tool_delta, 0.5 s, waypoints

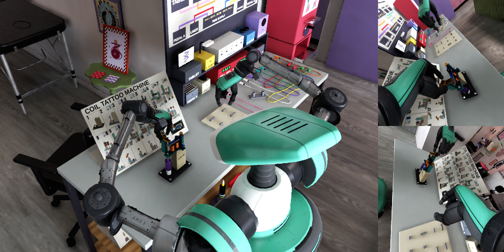R 147 830 1125, 0 100 0, -98 0 -21, 15, tips 15 26 125, 15 68 125, 6 43 74, -10 40 66, -21 39 59. L -94 849 950, 4 100 3, -60 5 -80, 10, tips 15 -29 125, 15 -65 125, 6 -43 74, -10 -40 66, -22 -39 60. Base. Camera 1950, 0 65 76, 100 0 0

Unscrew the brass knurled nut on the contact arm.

R500500500500500500499t500500500i500500500m500500500r500500500l500500499 L500500500500500500490t499496500i501508500m500500500r500500501l500500500 B500500500
